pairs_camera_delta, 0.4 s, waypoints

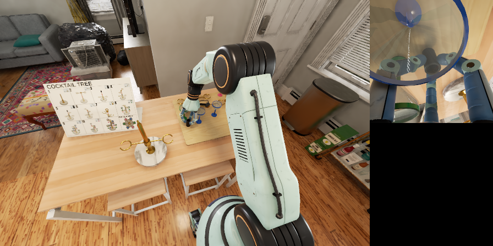R 23 -13 774, -12 79 60, -39 52 -76, 21, tips 0 -18 146, 16 9 146, -17 10 146. Base. Head -16 52. Camera 1549, 0 -62 -79

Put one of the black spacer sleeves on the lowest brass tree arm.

position x=-25 y=-31 z=-144 rotation rx=-0.1 ry=+6.0 rz=+5.4 grip=-15 thumb thumb_x=+0 thumb_y=+10 thumb_z=-5 index index_x=-13 index_y=-7 index_z=-7 middle middle_x=+14 middle_y=-8 middle_z=-8 | base forward=+0 left=+0 turn_left=+0.0
